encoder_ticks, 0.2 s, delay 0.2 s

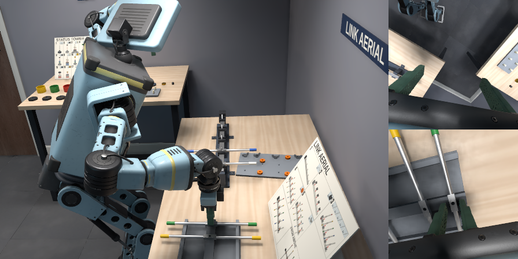R joints 125 109 -109 121 81 -79 34, 291 -537 806, 0 0 -100, 36 93 0, 25. L joints 44 117 25 126 135 -102 44, 289 356 1136, 0 0 -100, 0 100 0, 110. Torso joints 365. Base. Camera 37 -1468 1628, 21 86 -46, 96 -27 -7
3470,3287,809,3422,2974,1153,2435,25,2544,3374,2329,3478,3582,883,2544,110,365,0,0,2048

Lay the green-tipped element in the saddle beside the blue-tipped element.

3458,3280,792,3415,2964,1181,2444,25,2544,3374,2329,3478,3582,883,2544,110,365,0,0,2048
